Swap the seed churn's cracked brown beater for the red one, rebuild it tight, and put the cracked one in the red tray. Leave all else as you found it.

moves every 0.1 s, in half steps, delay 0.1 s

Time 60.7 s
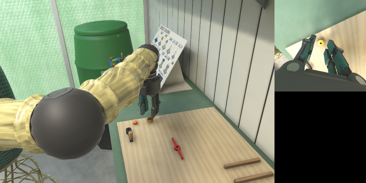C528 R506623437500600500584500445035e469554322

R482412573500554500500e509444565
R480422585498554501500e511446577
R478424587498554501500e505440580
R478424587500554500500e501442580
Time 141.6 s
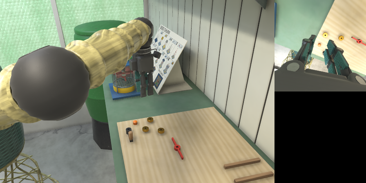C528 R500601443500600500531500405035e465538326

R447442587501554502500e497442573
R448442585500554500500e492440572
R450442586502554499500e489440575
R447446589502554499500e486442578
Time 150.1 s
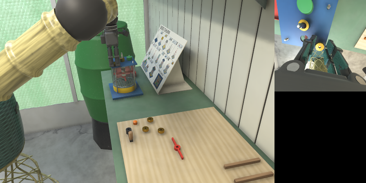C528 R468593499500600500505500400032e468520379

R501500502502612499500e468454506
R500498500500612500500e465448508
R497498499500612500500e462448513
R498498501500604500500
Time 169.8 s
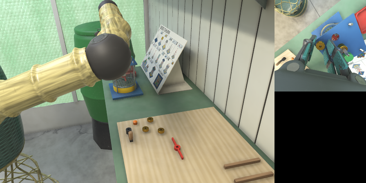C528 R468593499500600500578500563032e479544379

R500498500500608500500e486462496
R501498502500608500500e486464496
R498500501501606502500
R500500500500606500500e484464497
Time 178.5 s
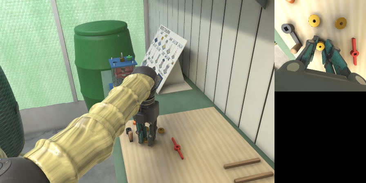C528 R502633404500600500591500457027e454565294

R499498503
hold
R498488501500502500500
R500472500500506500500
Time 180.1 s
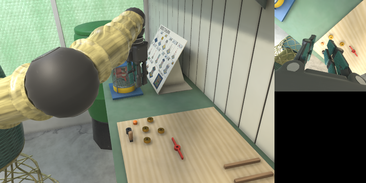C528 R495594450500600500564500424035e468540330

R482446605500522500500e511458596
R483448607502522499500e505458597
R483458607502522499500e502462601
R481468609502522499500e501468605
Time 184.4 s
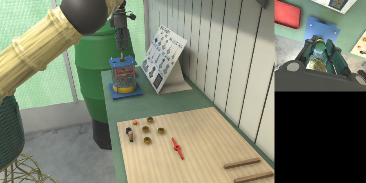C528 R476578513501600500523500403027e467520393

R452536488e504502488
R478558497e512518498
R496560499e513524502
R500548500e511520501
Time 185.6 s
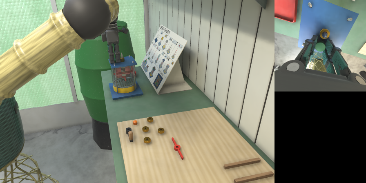C528 R467594511501600500523500403027e469523391

hold
hold
R500522500
R500514500e506512500
R500506500
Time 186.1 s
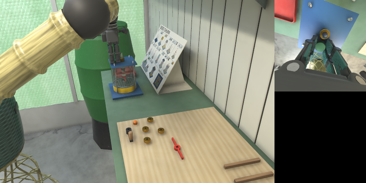C528 R467594511501600500523500403027e469523391

R500500500
R500498500
hold
hold
R500494500
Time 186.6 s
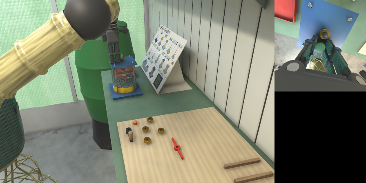C528 R467594511500600500523500403027e469523391

R500488500
R500484500
R498482501
R498478501
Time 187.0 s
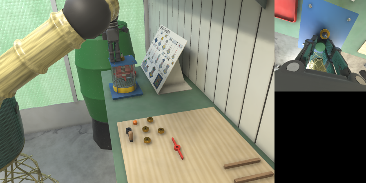C528 R467592511500600500523500403027e469522391

R498470501e495492497
R498450501e492486496
R501436497e488478496
R509442489e490480489
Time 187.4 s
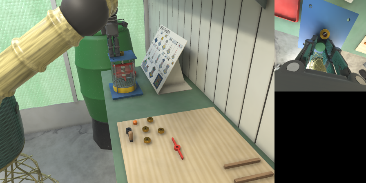C528 R467584511500600500523500403027e468520390

R518460477
R538478456
R554490434e508508436
R563498418e513518424
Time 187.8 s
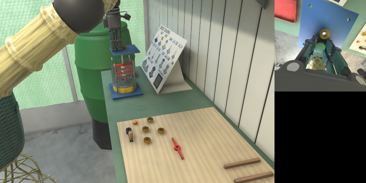C528 R473577504500600500523500403027e466517385

R570500412e512518420
R574498410e507516420
R572498411e504518423
R572498411e501520426
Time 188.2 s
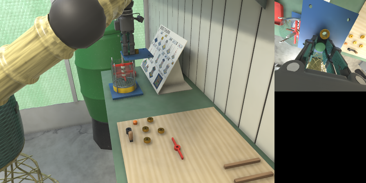C528 R488577485500600500523500403027e469521368

R574496410e500520429
R574496412e496518432
R574498410e496518436
R572498411e494520439
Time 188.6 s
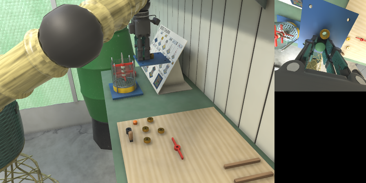C528 R504577465499600500523500403027e469526352

R572498411e494520443
R572500411e493518447
R572506413e494520451
R567522421e498528454
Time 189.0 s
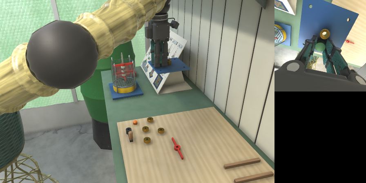C528 R520577446499600500523500403027e467531339

R557544431e501534460
R546572447e503538465
R532592462e505542471
R522606472e509546476
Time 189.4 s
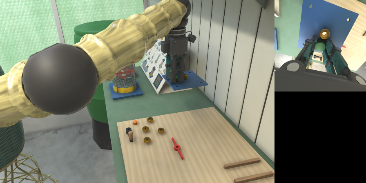C528 R531589432499600500523500403027e467538330

R520608477e510548480
R518610477e509546482
R515608480e508544485
R509594489e510542491
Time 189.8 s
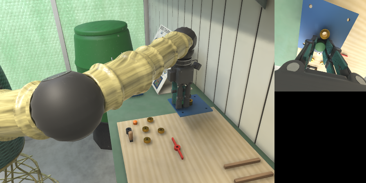C528 R536616426499600500523500403027e470551325

R504580494
R499558498
R498538501
R498522501
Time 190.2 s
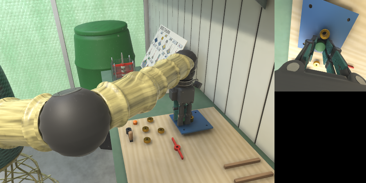C528 R537630425500600500523500403027e471555325

R498512501
hold
R498498501
hold
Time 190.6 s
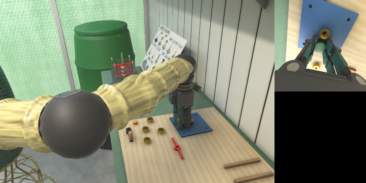C528 R537632425500600500523500403027e471556325

hold
R500500500500500500510
R500500500500500500508
hold
hold
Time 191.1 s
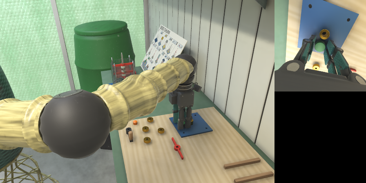C528 R537632425500600500523500403035e471556325

R499490503
R499474503e497494499
R494448506e496486501
R487426517e493470504
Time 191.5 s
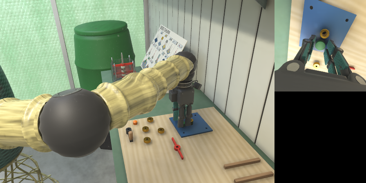C528 R536627425500600500523500403035e471555325

R474418536e497464518
R461424559e502462531
R449436574e506462542
R446440579e505462547
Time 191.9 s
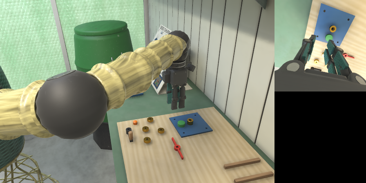C528 R529611436500600500523500403035e471547330

R444442580e506466551
R444444580e505464553
R445444581e504464556
R443442582e500460559
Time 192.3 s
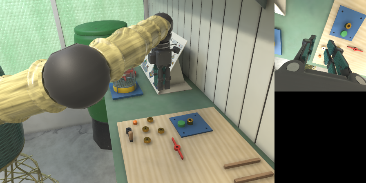C528 R519600451500600500523500403035e472541338

R444442580e499462559
R444442580e497462562
R444446580e498464564
R443448582e495464567
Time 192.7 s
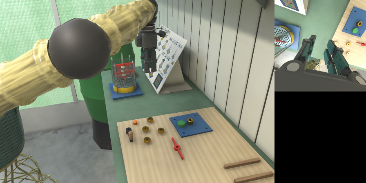C528 R507588468500600500523500403035e472532351

R442456585e494468570
R438466588e495474573
R437476588e493476576
R437488590e492480578
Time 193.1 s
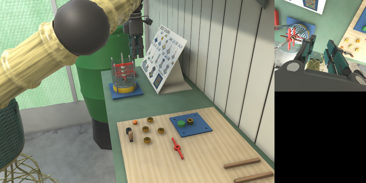C528 R494579487500600500523500403035e471525367

R437494590e493486580
R440498587e492488578
R449502574e491492568
R460502557e492494551
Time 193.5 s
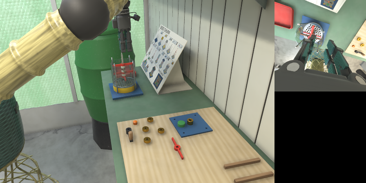C528 R480578508500600499523499403035e468521388

R474502536e494498534
R487506517
R496508506
hold
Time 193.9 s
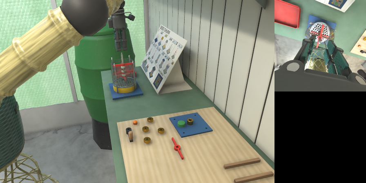C528 R476579513500600500523500403035e468521393

hold
hold
R498518501
R498538501
R500558500e515526499
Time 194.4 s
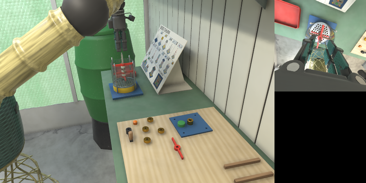C528 R476581513500600500523500403035e468521392

R500568500e519532500
R500568500e517530501
R498556501500498500500e511522503
R498538501
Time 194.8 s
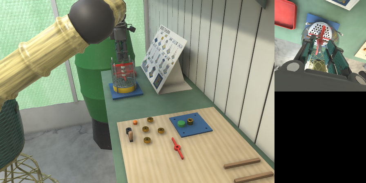C528 R476596513500600500523500403035e472528393

R500522500
R500508500
hold
R498498501500500500465
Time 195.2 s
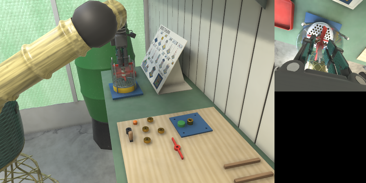C528 R476600513500600500523500403035e472529393

hold
hold
hold
R500500500
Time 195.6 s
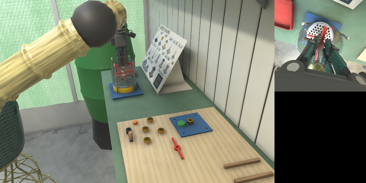C528 R476600513500600500523500403018e472529393

hold
hold
R500480500
R500456500e492486496
R498426501e486474496
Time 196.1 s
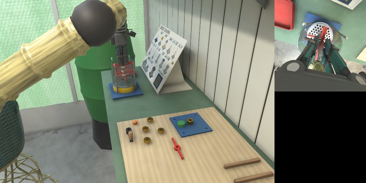C528 R476597513500600500523500403017e472528393

R499410498e482466496
R501416491e484468490
R503440476e491478478
R512468446e499488446
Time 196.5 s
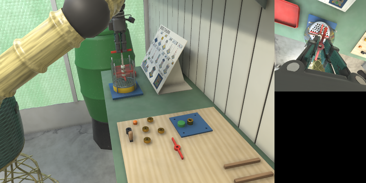C528 R476580511500600500523500403017e468522391

R516488415e504496417
R519500393e505504395
R521504384e503510387
R522510383e499514389
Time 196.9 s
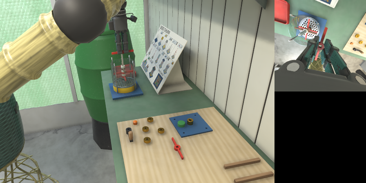C528 R480578492501600501523500403017e469521375

R521520386e497520389
R522532387e496528392
R521540390e493532395
R521546392e490536398
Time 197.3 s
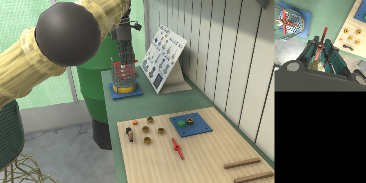C528 R484583468500600501523500403017e468525351

R519548393e486540401
R519550393e483542403
R520550394e479544404
R518550395e475546405
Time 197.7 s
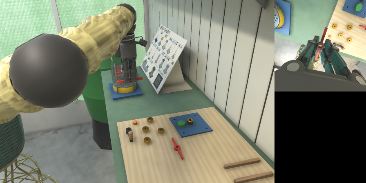C528 R488593444500600500523500403017e465534329

R518548395e469546407
R520548394e466548410
R520550394e463550413
R520550394e457550415
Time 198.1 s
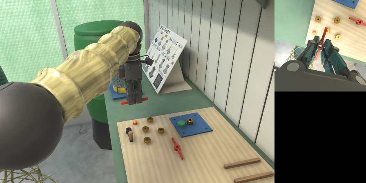C528 R493604421500600500523500403017e458544308

R520550394e454552418
R519548397e451552423
R516554402e452550432
R513566424e464546449
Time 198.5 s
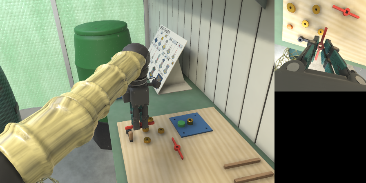C528 R497615399500600500523500403017e448556291

R509576451e479540469
R504572480
R501554496
R498534501
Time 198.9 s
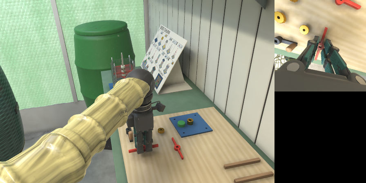C528 R498630389500600500524500403017e443564283

R499518503
hold
R501502502
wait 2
R500500500
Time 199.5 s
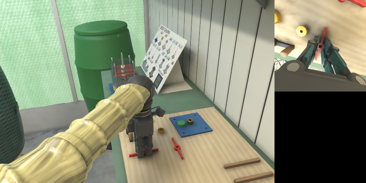C528 R498634389500600500523500403017e443565283

hold
hold
hold
R499500503500500500518
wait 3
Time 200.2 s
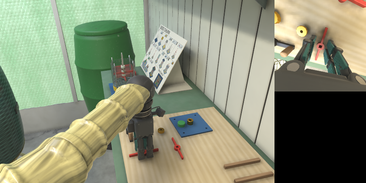C528 R498634390500600500523500403036e443565283

R500492500500498500500
R500476500500494500500
R497452505500486500500
R495426516500476500500
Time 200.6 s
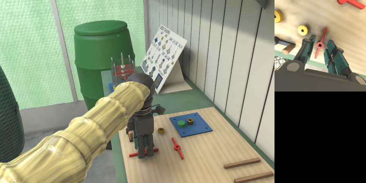C528 R498631389500600500527500404036e443565283

R493416536500470500500
R488424567500468500500e531458542
R483438590498466501500e545458561
R481448601498464501500e552456573
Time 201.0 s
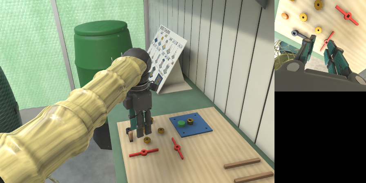C528 R496613402500600500550500414036e449555291

R480450606500464500500e549454577
R480450606502466499500e545456580
R480450604502466499500e540456584
R480450604500464500500e539458586
